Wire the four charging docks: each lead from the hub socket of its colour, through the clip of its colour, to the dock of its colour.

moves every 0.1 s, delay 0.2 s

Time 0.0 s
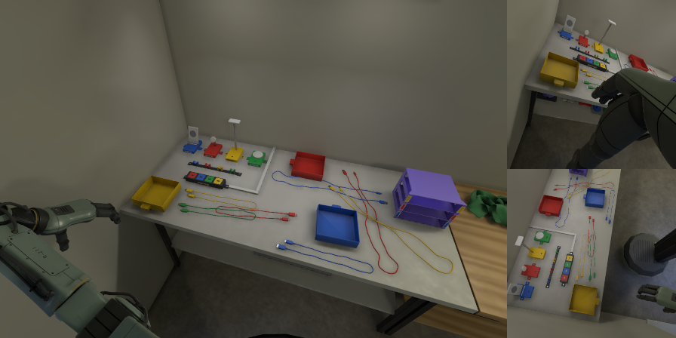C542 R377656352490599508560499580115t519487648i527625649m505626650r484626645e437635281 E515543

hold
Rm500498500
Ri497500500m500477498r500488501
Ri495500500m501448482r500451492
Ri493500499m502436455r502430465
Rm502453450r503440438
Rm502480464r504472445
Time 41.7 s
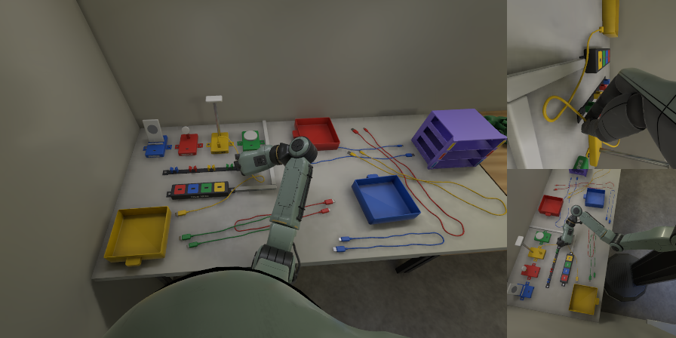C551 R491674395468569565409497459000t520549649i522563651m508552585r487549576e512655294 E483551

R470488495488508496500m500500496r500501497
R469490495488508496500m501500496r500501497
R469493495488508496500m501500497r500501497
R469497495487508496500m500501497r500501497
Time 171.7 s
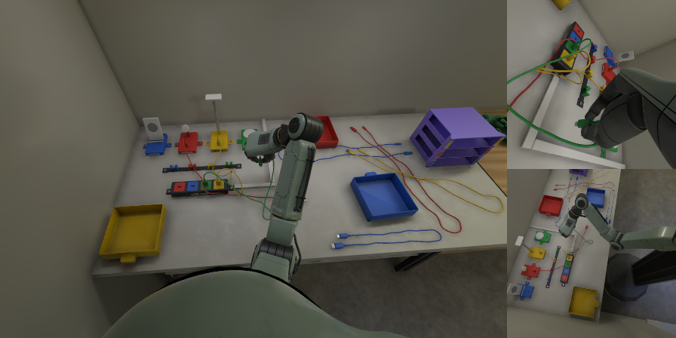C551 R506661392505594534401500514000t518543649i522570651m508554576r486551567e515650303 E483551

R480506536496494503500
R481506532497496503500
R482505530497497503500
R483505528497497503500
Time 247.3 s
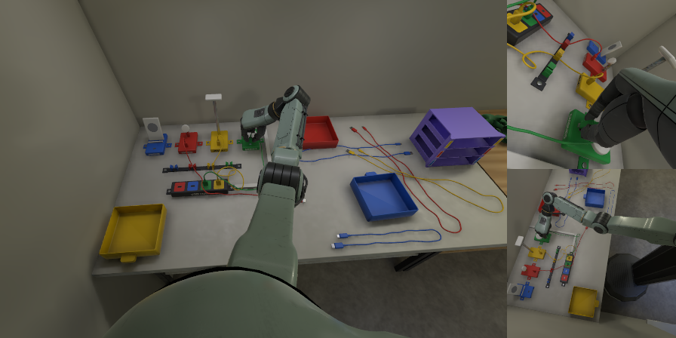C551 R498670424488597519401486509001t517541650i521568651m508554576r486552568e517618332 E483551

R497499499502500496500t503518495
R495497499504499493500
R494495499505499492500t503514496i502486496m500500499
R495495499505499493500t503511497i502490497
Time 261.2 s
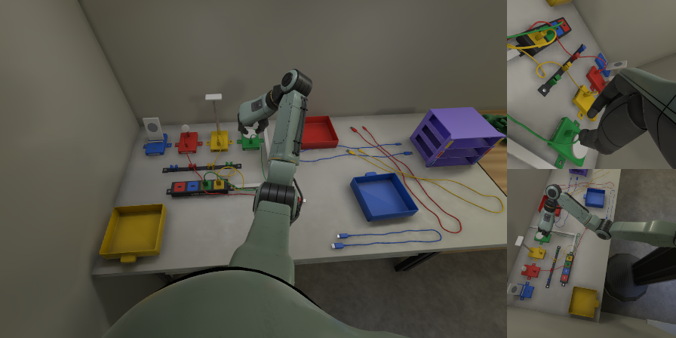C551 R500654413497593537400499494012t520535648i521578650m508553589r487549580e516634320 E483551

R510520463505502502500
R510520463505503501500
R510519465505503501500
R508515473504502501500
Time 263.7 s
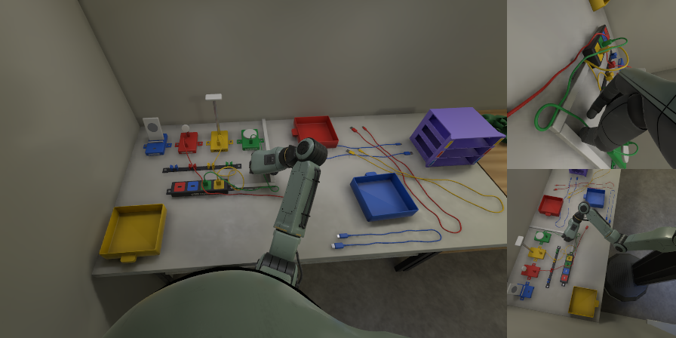C551 R509677389496587550400497498006t519539649i521576651m508553590r487549580e515657290 E483551

Rt500504500i501494500
Rt500504500i501493500
Rt500504500i501494500
Rt500504500i501493499
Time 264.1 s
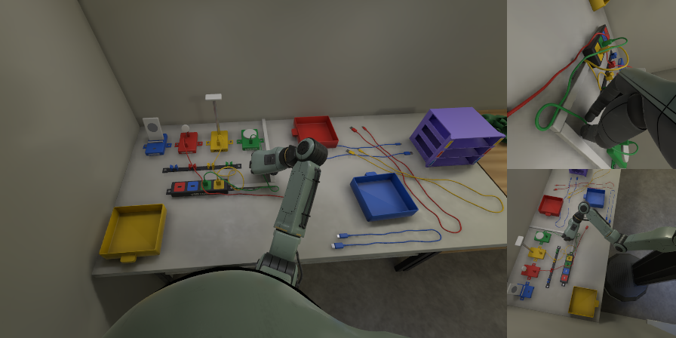C551 R509677389496587550400497498000t520544649i522568651m508553590r487549580e515657290 E483551

Rt500505500i501493498
Rt500506499
Rt500505499i500497499
Rt500506498i501493498m500500499r500500499
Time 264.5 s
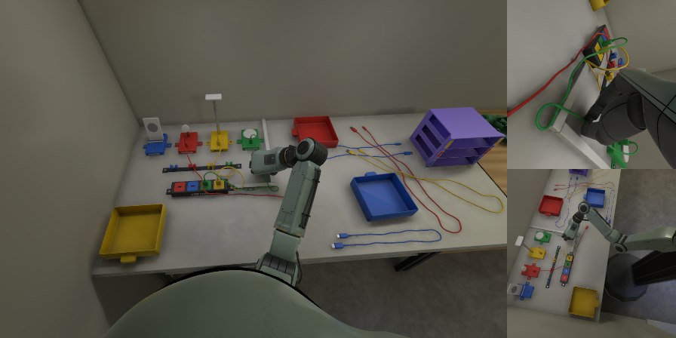C551 R509677389496587550400497498000t520546649i522564651m508553590r487549580e515657290 E483551

Rt501510496i502488496m500500496r500500497
Rt501513496i503484495r500500496
Rm500500496
Rt500513496m500500496r500500497
Rr500500497
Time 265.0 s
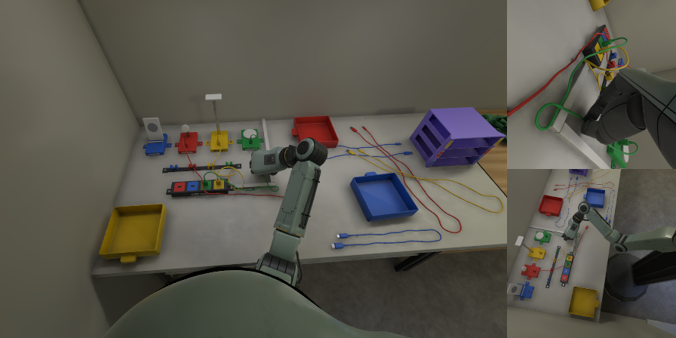C551 R509677389496587550400497498000t521548649i523563651m508553586r487549577e515657290 E483551

Rm500500496r500500497
Rm500500496r500501497
R499499500r500501497
R492497501499499500500m500500497r500501497
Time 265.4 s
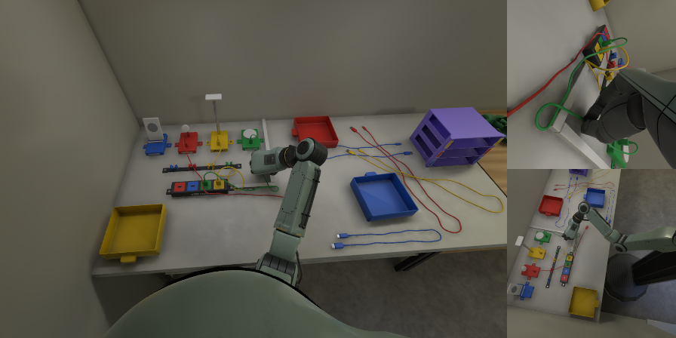C551 R509677389496587550400497498000t521548649i523563651m508553581r487549573e515657290 E483551

R484495502497497500500m500500497r500501497
R476492504496495500500m500501497r500501497
R469491504495494499500r500501498
R467491505495494499500r500501499
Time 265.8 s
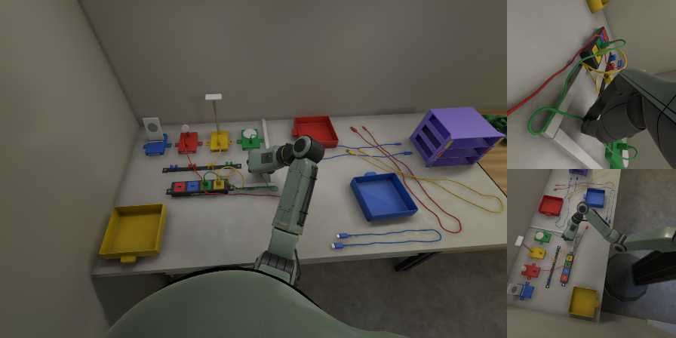C551 R504676389495588547400497495000t521548649i523563651m508553577r487550569e513656293 E483551

R466492505495494499500
R466492505494494499500
R467494504494494499500
R473495504496495499500
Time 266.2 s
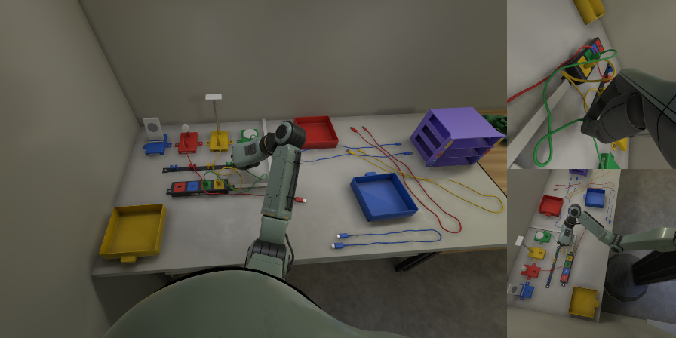C551 R489672391493592539401498486000t521548649i523563651m508554576r486551568e508652301 E483551

R480497502497496500500
R490498501
hold
R500500500
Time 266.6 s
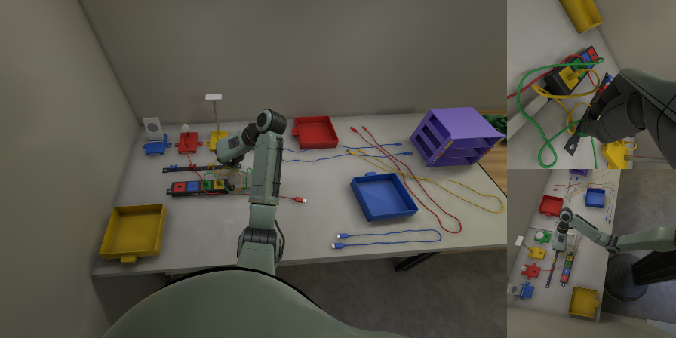C551 R478670392491594533402498479000t521548649i523562651m508554576r486551568e505649306 E483551

hold
hold
R500502500
R500505500
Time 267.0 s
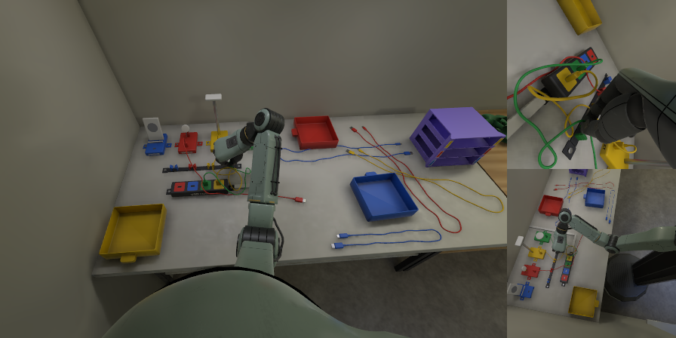C551 R478670392491594533402498479000t521548649i523562651m508554576r486551568e505649306 E483551

R499509500
R498510499
R498509499
R499507500
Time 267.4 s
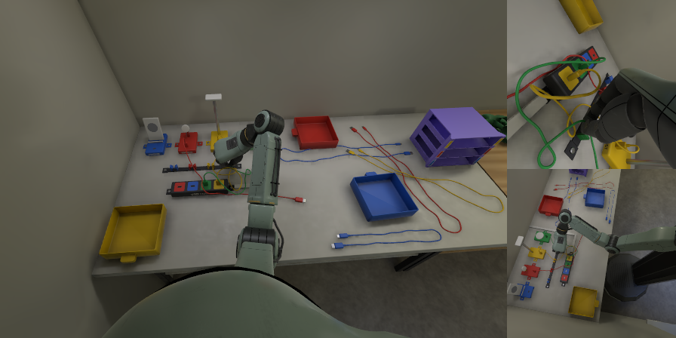C551 R478673392491594533402498479000t521548649i523562651m508554576r486551568e504650305 E483551

R500506500
R502505500
R502504500
R501504500
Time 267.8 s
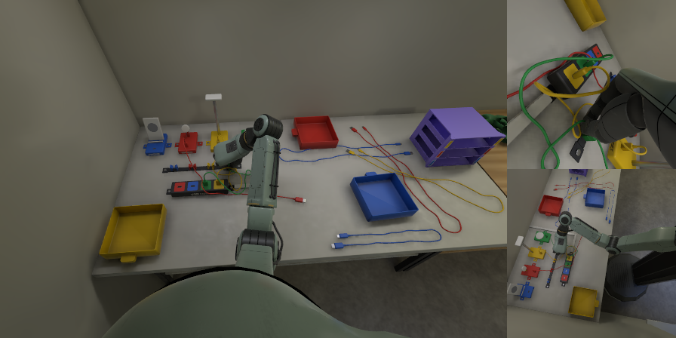C551 R478676392491594533402498479000t521548649i523562651m508554576r486551568e504650304 E483551

hold
R501502500
R502502500
R503502500
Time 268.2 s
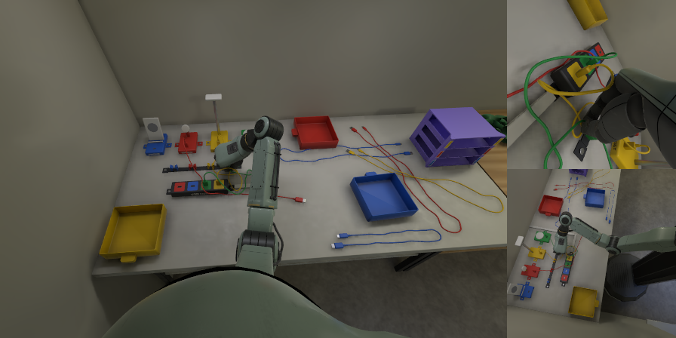C551 R478677392491594533402498479000t521548649i523562651m508554576r486551568e505650304 E483551

R503502500
hold
hold
hold
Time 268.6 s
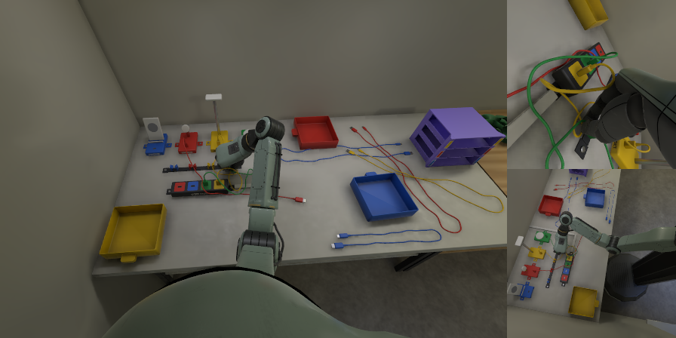C551 R479677392491594533402498479000t520548649i523562651m508554576r486551568e505650304 E483551

R500501501497497499500
R499500502494494498500
R497501503490492497500
R496500503488491496500
R495500503486491495500
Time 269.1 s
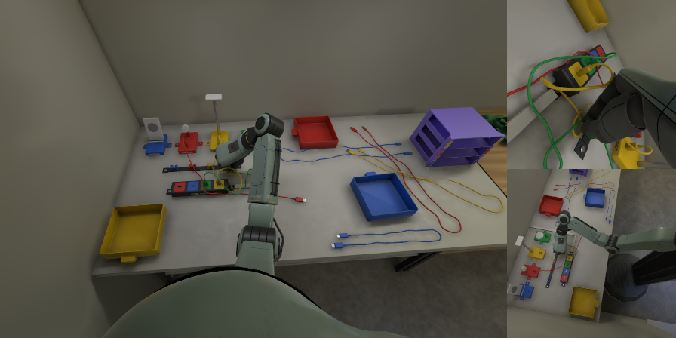C551 R479677392491596527404498473000t520548649i523562651m508554576r486551568e504646310 E483551

R496501503486492495500
R497502503490495497500
R498502502495498498500
hold
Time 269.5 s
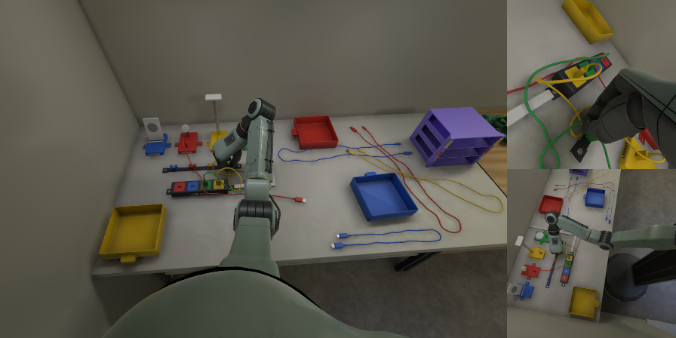C551 R478677393496600506408499461000t521548649i523562650m508554576r486551568e502634322 E483551

hold
R499503500501501501500
R500504500501502501500
R500504500501503501500
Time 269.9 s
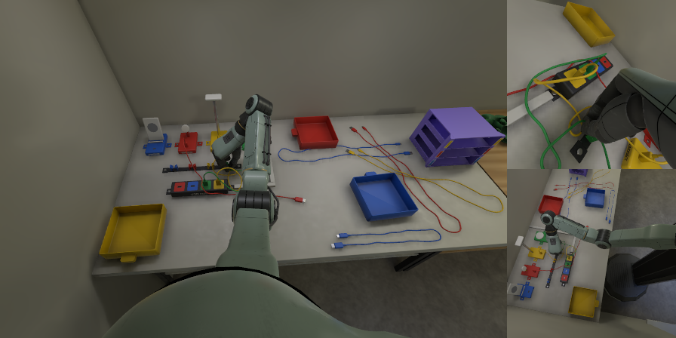C551 R477677393497600504408499461000t521548649i523562650m508554576r486551568e502634322 E483551

R501505499501504501500
R503505499500505501500
R504505500499507500500
R505505500499508500500
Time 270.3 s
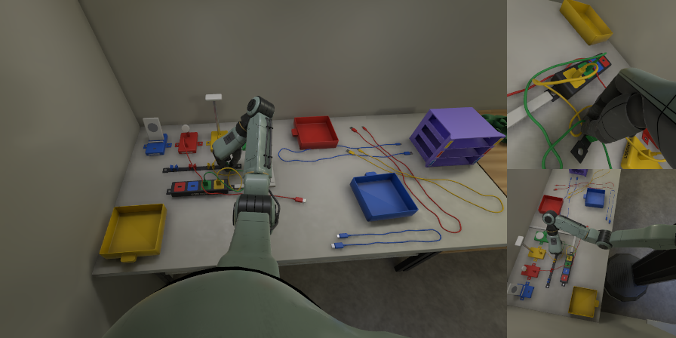C551 R478677393496600506406498465000t520548649i523562650m508554576r486551568e503636320 E483551

R506504500500508500500
R505504500501506500500
R504505500501505501500
hold
